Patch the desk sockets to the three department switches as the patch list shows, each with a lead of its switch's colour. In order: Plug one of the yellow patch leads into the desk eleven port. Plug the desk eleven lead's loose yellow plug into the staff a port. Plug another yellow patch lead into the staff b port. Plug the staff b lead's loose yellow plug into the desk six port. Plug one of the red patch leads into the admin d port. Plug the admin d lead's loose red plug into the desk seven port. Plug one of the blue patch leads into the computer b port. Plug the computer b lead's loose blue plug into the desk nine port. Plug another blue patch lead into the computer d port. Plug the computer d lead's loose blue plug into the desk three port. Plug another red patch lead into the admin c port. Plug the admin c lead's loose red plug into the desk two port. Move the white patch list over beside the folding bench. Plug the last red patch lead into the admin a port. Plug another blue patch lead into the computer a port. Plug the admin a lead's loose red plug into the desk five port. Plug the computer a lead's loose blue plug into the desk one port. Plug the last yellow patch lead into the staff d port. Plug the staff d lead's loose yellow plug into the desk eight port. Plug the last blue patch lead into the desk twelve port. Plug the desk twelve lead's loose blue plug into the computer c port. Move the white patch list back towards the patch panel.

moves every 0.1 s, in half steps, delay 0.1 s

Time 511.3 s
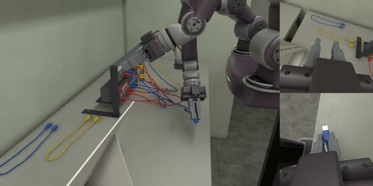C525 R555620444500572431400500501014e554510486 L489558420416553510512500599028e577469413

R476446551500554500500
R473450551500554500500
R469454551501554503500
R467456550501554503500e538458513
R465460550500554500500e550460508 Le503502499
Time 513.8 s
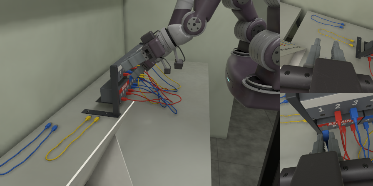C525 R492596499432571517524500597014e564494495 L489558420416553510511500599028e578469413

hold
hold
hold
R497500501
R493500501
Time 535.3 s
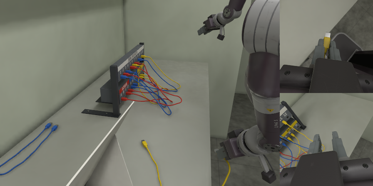C525 R585559574462553576589500545028e621470495 L566624397480575563595500530014e555518339

R498500499
R496504491
R490510477
R479522453498498499500
R470532432496498498500
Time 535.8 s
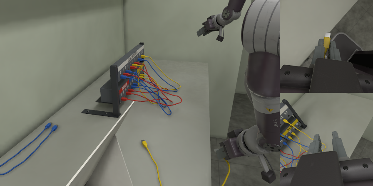C525 R583561570462553576589500545028e620470495 L566624397480575563595500531014e555518339

R460538421495498497500
R457542414495498497500
R456544412495498497500e458516485
R459546411495496497500
R459546411496496498500
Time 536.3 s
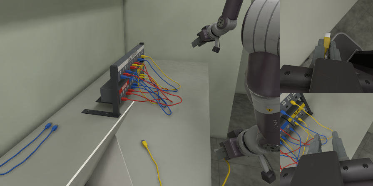C525 R572572548462557573589500546028e612473491 L566624397480575563595499531014e555518340

R456544412496498498500
R456544412495496497500
R456544412495496497500
R454544411495496497500
R455544409494498499500
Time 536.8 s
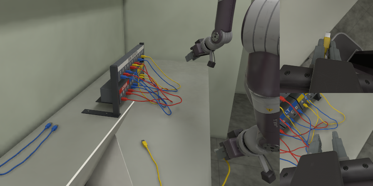C525 R560584523462560570588498548028e594480483 L566624397480575563595499531014e555518340

R454544411494498499500
R454544411494496499500
R454546411494496499500
R456546412494496499500
R455544409495496497500
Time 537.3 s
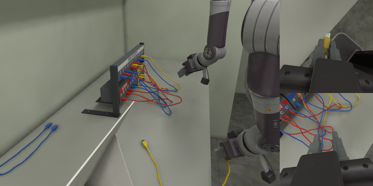C525 R548596499462564567587499550028e580490464 L566624397480575563595499531014e555518340

R455544409492498498500
R454546411492498498500
R454546411494496499500
R454546411494496499500
R454544411492496498500
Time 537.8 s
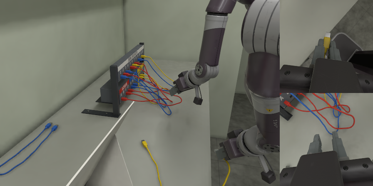C525 R536608474463567564586499552028e573501446 L566624396480575563595499531014e555518340

R454544411
R454544411494498499500
R452544410492496498500
R452544410492496498500
R455544409494496499500
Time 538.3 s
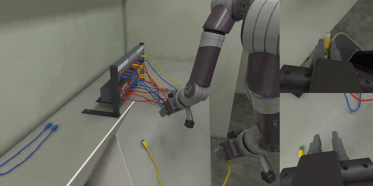C525 R524620450463571560585499553028e570515433 L566624396480575563595499531014e555518340

R454544411494496499500
R456542416494498499500
R462536426494498499500
R471526447
R481514467
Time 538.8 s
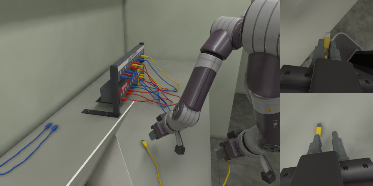C525 R514631428464574557584498554028e568534424 L566624396480575563595499531014e555518340

R490506486497498501500
R497500496497498501500
hold
hold
hold
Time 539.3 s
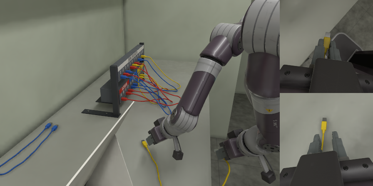C525 R512633425464574556583499555028e568539423 L566624396480575563595499530014e555518340

hold
R501498503
R500498504
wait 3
R498500504
R495504509500500500503
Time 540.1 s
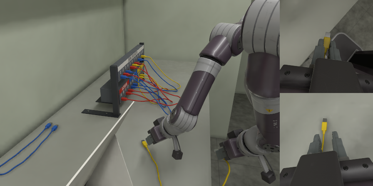C525 R512633425463574556583499555028e568539423 L566624396480575563595499530014e555518340

R489510517
R484516523
R479522527499500502500
R479524527
R487526520
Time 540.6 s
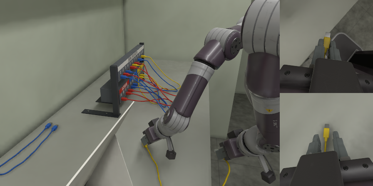C525 R507637430463574556584500555031e566543426 L566624396480575563595499531014e555518340

R494526512500500500503
R498522508
R500518504
R502512501499498502500
R502508501
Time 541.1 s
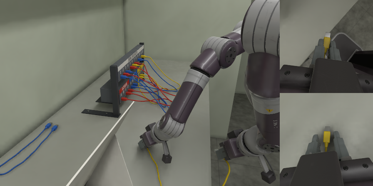C525 R505643433463574556584500555033e564550428 L566624396480575563595499530014e555518340

hold
hold
hold
R502504501
R502500501499500497467
R502498501
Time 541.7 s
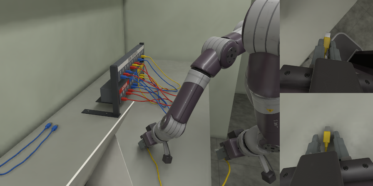C525 R505643433462574556583500555031e564550428 L566624396480575563595499530014e555518340

hold
hold
hold
R504490502
R504478502
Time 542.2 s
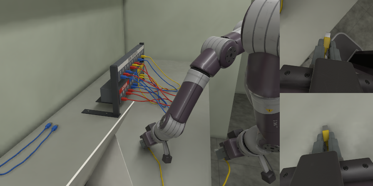C525 R505643433463574556583500555014e564550428 L566624396480575563595499531014e555518340

R502460501
R502446501
R502438501
R504440502
R503454504
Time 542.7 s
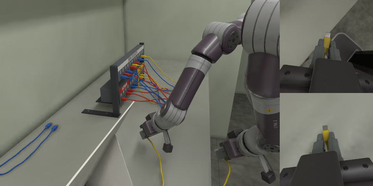C525 R505631433463574555583500556014e564538428 L566624396480575563595499530014e555518340

R501470503
R502486501
hold
hold
hold
R506492510499496502500
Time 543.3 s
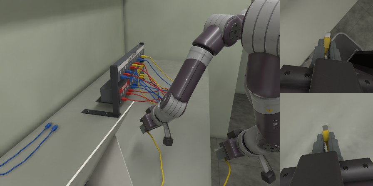C525 R505626433463574556583500555014e565533429 L566624396480575563595499530014e555518340

R511484522499492502500 L502498501
R521470538500488500500 L493492501500498500500
R529458553502484501500 L481486501500496500500
R536448564502480501500 L460476504499494502500
R542444571502476501500 L442464503499492502500
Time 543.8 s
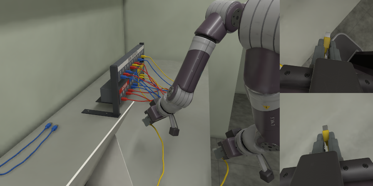C525 R509620440457574552578501563014e566521433 L564623396480575563595499532014e554516342

R543442574500474500500 L429454506499488502500
R545442573500474500500 L426450509501484503500
R546442571502474501500 L426446513501476503500
R546442571502474501500e550436569 L428442517501470503500e502464535
R547442570500474500500e556440574 L433438521501464503500
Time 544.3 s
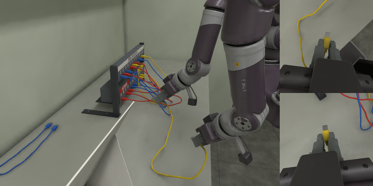C525 R520605459445573540560501580014e574498447 L545611398471575559590499544014e551499358

R547442570500472500500e531466541 L436436528499460502500e561432590
R549446571500472500500e507464531 L441436535501456503500e590436599
R550450573500472500500 L447436540502450501500e583444591
R544454568498474499500 L455436544502448501500e578450584
R538464561500480500500 L466442548502446501500e582462572
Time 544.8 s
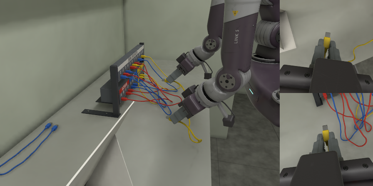C525 R533591478436573525537501593014e585481466 L527595406450575544566500575014e564482380

R530474543500486500500 L475446548502448501500
R518482525500490500500 L481454544502456501500
R508492511 L488470532502468501500
L493484519501480498500
L496492507501490498500
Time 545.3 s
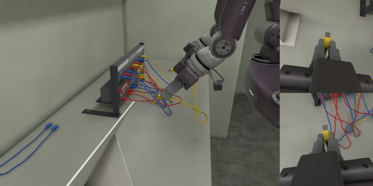C525 R539585488434573516525501597014e595476477 L520583417436574519529500596014e581475394

hold
hold
hold
hold
hold
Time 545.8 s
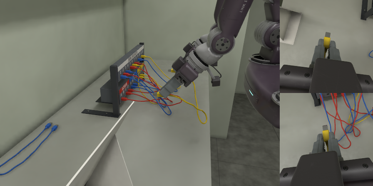C525 R539585488434573516525501597014e595476477 L520582418436575517525500597014e581474395

R501498498
hold
hold
R503500499
hold
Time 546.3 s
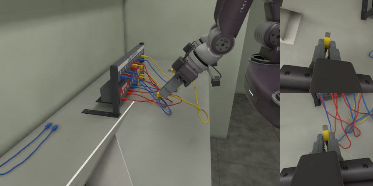C525 R539585488434573516525501597014e595476477 L520582418436575517525500597014e581474395

R503498499
hold
hold
B500498500
B501492500
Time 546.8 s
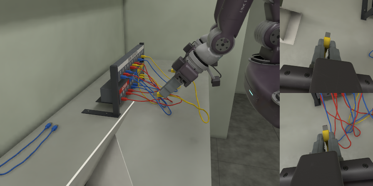C525 R539585488434573516525501597014e595476477 L520582418436575517525500597014e581474395

B501483500
B502473500
L504498509 B502464500
B503455501
B504448501
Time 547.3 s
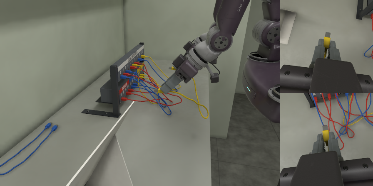C525 R541585498434573517525501597014e597476488 L522582428436575517525500597014e583474406

B504442500
B504438500
B504434501
B505432501
B505431500
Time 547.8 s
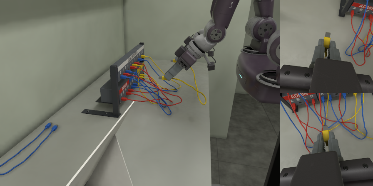C525 R547585530434573516525501597014e603476519 L528582460436575517525500597014e589474437

B505432500
B505434501
B504438501
B504443500
B503449500
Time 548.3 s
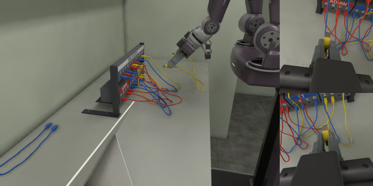C525 R553585566434574516525501597014e609476555 L534582496436575516524500597014e596474473

B503456501
B503463501
B502472500
B501482500
hold
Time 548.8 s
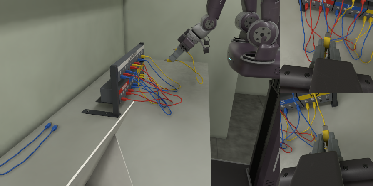C525 R557585588434573516524501597014e613476577 L538582518436575516524500597014e600474495

hold
hold
hold
hold
hold
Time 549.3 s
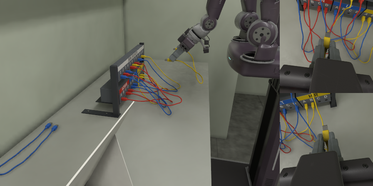C525 R557585589434573516524501597014e614476579 L538582519436575516524500597014e600474497

hold
hold
hold
R496506503
R489516512
